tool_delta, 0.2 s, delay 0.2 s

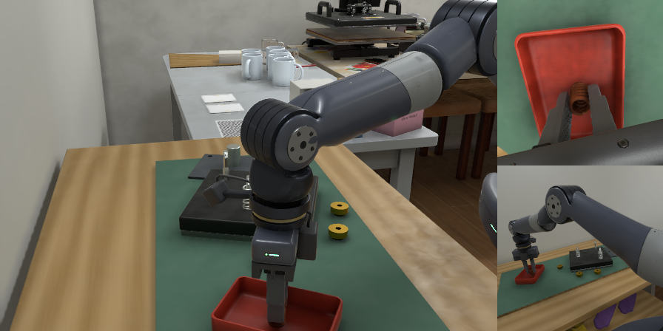R 34 401 538, 0 100 1, 18 -1 98, 21. Base. Camera 444, 0 37 93, 100 0 0

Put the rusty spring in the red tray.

R500500505500500500516 B500500500
